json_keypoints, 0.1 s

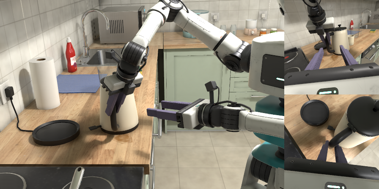R 447 -489 127, 3 -49 -87, -100 -2 -3, 23. L 389 -313 169, 14 -98 -14, -99 -14 0, 64. Camera 1014 346 572, -60 -71 -36, -75 66 -4
{"right": {"points": [442.8, -429.6, 230.9, 468.0, -488.4, 127.1, 425.2, -489.2, 126.0]}, "left": {"points": [371.9, -195.3, 185.6, 347.2, -318.9, 168.6, 430.4, -306.9, 168.7]}}

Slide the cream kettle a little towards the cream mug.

{"right": {"points": [443.9, -429.1, 230.5, 480.7, -488.2, 126.5, 409.9, -489.7, 126.4]}, "left": {"points": [372.0, -195.3, 185.5, 347.3, -318.9, 168.5, 430.6, -306.9, 168.6]}}
